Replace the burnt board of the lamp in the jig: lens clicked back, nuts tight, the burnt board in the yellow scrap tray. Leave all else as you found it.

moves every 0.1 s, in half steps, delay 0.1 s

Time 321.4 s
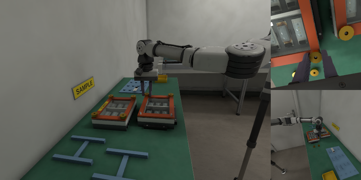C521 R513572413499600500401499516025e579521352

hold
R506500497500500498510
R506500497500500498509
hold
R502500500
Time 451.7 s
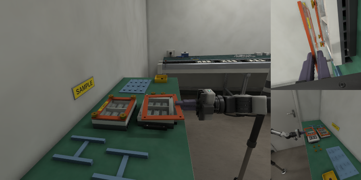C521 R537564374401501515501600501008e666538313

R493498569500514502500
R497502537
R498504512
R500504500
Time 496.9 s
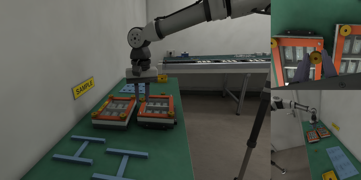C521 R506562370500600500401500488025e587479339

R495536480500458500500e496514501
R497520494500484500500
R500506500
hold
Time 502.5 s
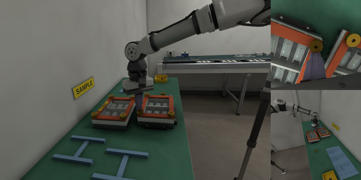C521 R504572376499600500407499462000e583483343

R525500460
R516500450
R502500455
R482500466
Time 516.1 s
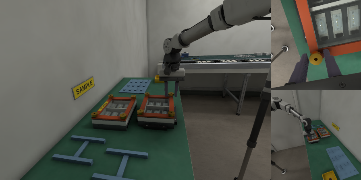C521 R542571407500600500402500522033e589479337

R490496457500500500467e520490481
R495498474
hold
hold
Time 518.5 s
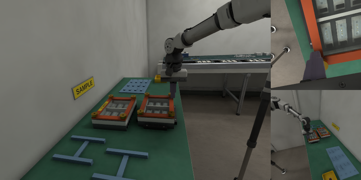C521 R541571402500600500402501522000e591479334

R486500534
R502500550
R517500552
R525500537
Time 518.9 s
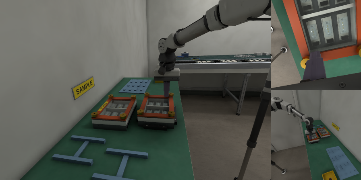C521 R537571408500600500402500522000e586480339

R536500515e504492498
R550500498e516486484
R548500482e521484479
R535500475
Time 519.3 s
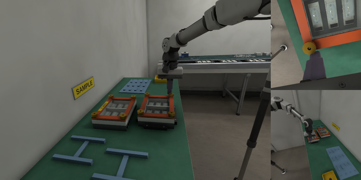C521 R543571413499600500403499522000e586479340

R514500466
R496500450
R483500448
R477500463
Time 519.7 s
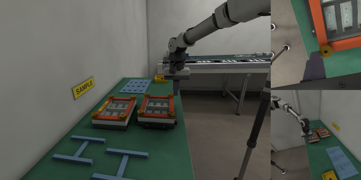C521 R548571406500600501403500523000e591477335

R466500484
R450498504e480502521
R452498516
R467498522
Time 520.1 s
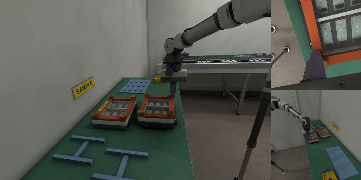C521 R541571402501600500402501522000e591478334

R486500534
R502500550
R517500554
R525500537
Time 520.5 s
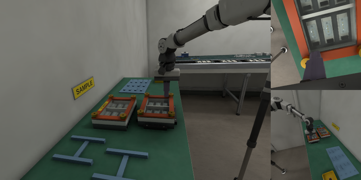C521 R537571407500600499402500522000e586479339

R529500520
R530500514
R521500509500500500533
R511500507
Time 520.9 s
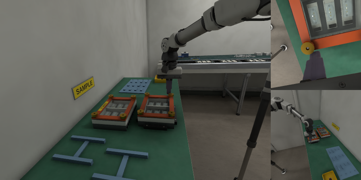C521 R542571413500600500403500522000e585479341

R502500502
hold
hold
hold
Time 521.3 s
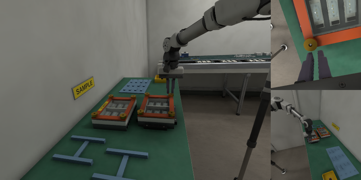C521 R543571414499600500403500522018e585479341

hold
hold
R498500486e507492493
R497500460e519492477
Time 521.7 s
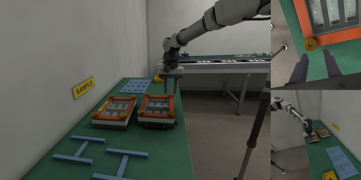C521 R543571414500600500403500522033e585479341

R496500452e523494473
R498500470
hold
hold
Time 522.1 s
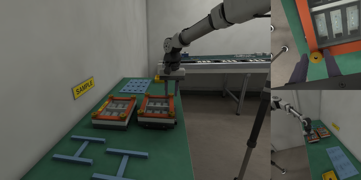C521 R542571407500600500403500522033e589478337

R500500502500500500467
hold
hold
hold
hold
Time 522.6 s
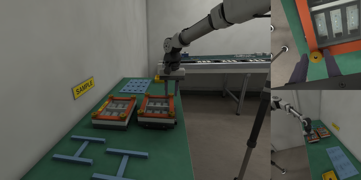C521 R542571407500600500403500522033e589478337

hold
R500500500500508500500
R500500500500546500500
R500500500500588500500e500510498
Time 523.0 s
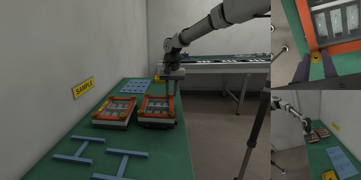C521 R542571407500600500403500524025e589478337

R500500500500610498500
R500500500498614498500e499512496
R500500500498616498500e500506498
R500500500498618500500
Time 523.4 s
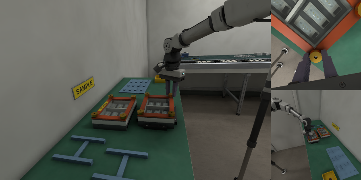C521 R542571407500600500441500581025e589481336

R500500500500618500500e501510496
R500500500500620498500
R500500500498622498500e500506498
R500500500498620500500
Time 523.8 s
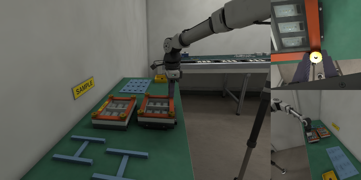C521 R542571407500600500519500598025e589483335

R500500500500618500500e500502500
R502500500500620498500
R502500500498620498500e500506498
R500500500500612500500
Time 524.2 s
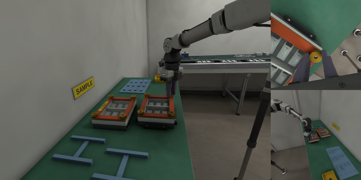C521 R542571407500600500585500552025e589484335

R500500502500574500500
hold
R500500500500508500500
hold
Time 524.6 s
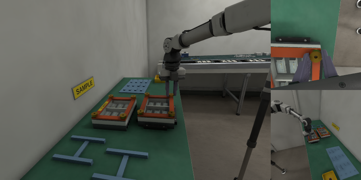C521 R542571407500600500600500503024e589486334

hold
R500500500500544500500e498498502
R500500502500586500500
R500500502500608500500e500500500
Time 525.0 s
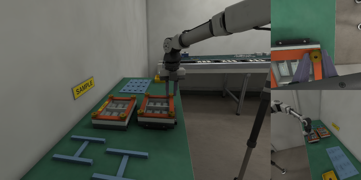C521 R542571407500600500599500484025e589486334

R502500500500608500500
R500500500498606500500e500502500
R500500500498602500500
R500500500500566498500
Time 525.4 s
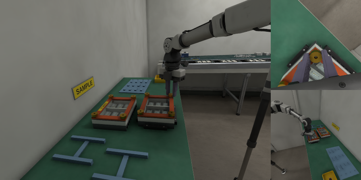C521 R542571407499600500561500421025e589487334

hold
R500502500500508500500
hold
hold
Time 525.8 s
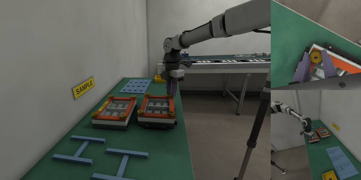C521 R542571407500600500546500411024e589488334

hold
hold
R500502500500502500511
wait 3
R500484500e502482502
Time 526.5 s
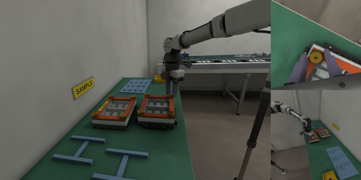C521 R542571407500600500545500411035e589488334

R502454500
R508424499
R518406498e523452489
R531404494e530446486
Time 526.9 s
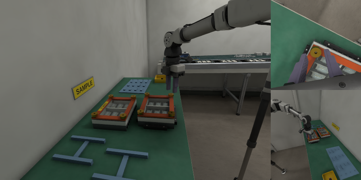C521 R543563407499600500545500410035e591483333

R545408490e538448481
R549422490e542454479
R543438490e534472482
R529460494e520496485
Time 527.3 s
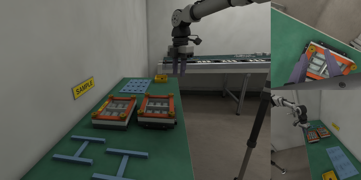C521 R551544405499600500545500411035e599472329

R514482498
hold
R500500500500500498500
hold
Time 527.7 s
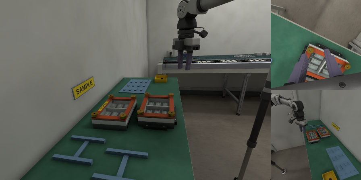C521 R555538404499600500545500411035e601471327

hold
hold
hold
hold
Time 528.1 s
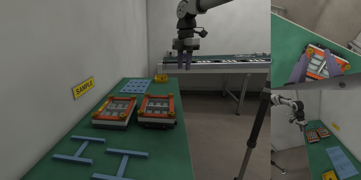C521 R555538404500600500545500411035e601471327

hold
hold
hold
hold
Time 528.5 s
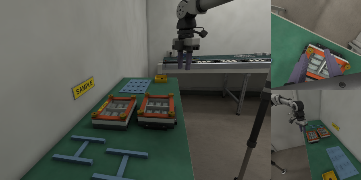C521 R555538404500600500545500411035e601471327

done
